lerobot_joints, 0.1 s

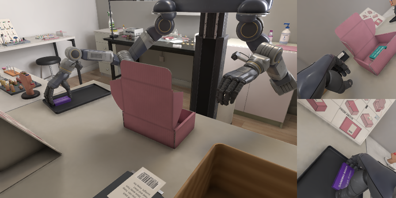R joints 59 52 -40 62 37 -68 -8, 568 -532 799, 0 0 -100, 96 -27 0, 75, tips 15 1 125, 21 91 126, 4 91 125, -13 91 122, -27 88 109. L joints 94 38 -82 129 57 -63 -9, 437 204 914, 38 -19 -91, -80 42 -42, 15, tips 15 -32 125, 21 -62 126, 4 -62 125, -12 -63 121, -28 -65 109. Torso joints 492. Base. Camera 1107 312 1242, -76 -47 -45, -52 86 -2
{"right_j1.pos": 58.9, "right_j2.pos": 52.3, "right_j3.pos": -39.6, "right_j4.pos": 61.9, "right_j5.pos": 36.5, "right_j6.pos": -67.9, "right_j7.pos": -8.4, "right_grip.pos": 78, "right_thumb_x.pos": 15.5, "right_thumb_y.pos": 0.8, "right_thumb_z.pos": 125.0, "right_index_x.pos": 21.0, "right_index_y.pos": 90.9, "right_index_z.pos": 125.8, "right_middle_x.pos": 3.9, "right_middle_y.pos": 91.0, "right_middle_z.pos": 125.4, "right_ring_x.pos": -12.6, "right_ring_y.pos": 90.8, "right_ring_z.pos": 121.6, "right_little_x.pos": -27.2, "right_little_y.pos": 88.1, "right_little_z.pos": 109.5, "left_j1.pos": 93.8, "left_j2.pos": 38.1, "left_j3.pos": -81.8, "left_j4.pos": 128.9, "left_j5.pos": 57.4, "left_j6.pos": -62.8, "left_j7.pos": -9.2, "left_grip.pos": 16, "left_thumb_x.pos": 14.9, "left_thumb_y.pos": -31.7, "left_thumb_z.pos": 124.5, "left_index_x.pos": 20.9, "left_index_y.pos": -62.2, "left_index_z.pos": 125.7, "left_middle_x.pos": 4.2, "left_middle_y.pos": -62.0, "left_middle_z.pos": 125.4, "left_ring_x.pos": -12.1, "left_ring_y.pos": -63.2, "left_ring_z.pos": 121.2, "left_little_x.pos": -27.9, "left_little_y.pos": -64.8, "left_little_z.pos": 109.1, "t1.pos": 492.1, "forward.pos": 0.0, "left.pos": 0.0, "turn_left.pos": 0.0}

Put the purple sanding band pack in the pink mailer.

{"right_j1.pos": 58.9, "right_j2.pos": 52.3, "right_j3.pos": -39.6, "right_j4.pos": 61.9, "right_j5.pos": 36.5, "right_j6.pos": -67.9, "right_j7.pos": -8.4, "right_grip.pos": 63, "right_thumb_x.pos": 14.5, "right_thumb_y.pos": 11.0, "right_thumb_z.pos": 125.0, "right_index_x.pos": 21.0, "right_index_y.pos": 85.1, "right_index_z.pos": 126.3, "right_middle_x.pos": 4.0, "right_middle_y.pos": 87.1, "right_middle_z.pos": 125.4, "right_ring_x.pos": -12.5, "right_ring_y.pos": 89.6, "right_ring_z.pos": 121.6, "right_little_x.pos": -27.2, "right_little_y.pos": 88.0, "right_little_z.pos": 109.5, "left_j1.pos": 93.8, "left_j2.pos": 38.1, "left_j3.pos": -81.8, "left_j4.pos": 128.9, "left_j5.pos": 57.4, "left_j6.pos": -62.8, "left_j7.pos": -9.2, "left_grip.pos": 16, "left_thumb_x.pos": 15.0, "left_thumb_y.pos": -31.4, "left_thumb_z.pos": 124.6, "left_index_x.pos": 20.9, "left_index_y.pos": -62.1, "left_index_z.pos": 125.7, "left_middle_x.pos": 4.2, "left_middle_y.pos": -62.0, "left_middle_z.pos": 125.4, "left_ring_x.pos": -12.1, "left_ring_y.pos": -63.6, "left_ring_z.pos": 121.3, "left_little_x.pos": -27.8, "left_little_y.pos": -64.7, "left_little_z.pos": 109.1, "t1.pos": 492.0, "forward.pos": -0.1, "left.pos": 0.0, "turn_left.pos": 0.0}
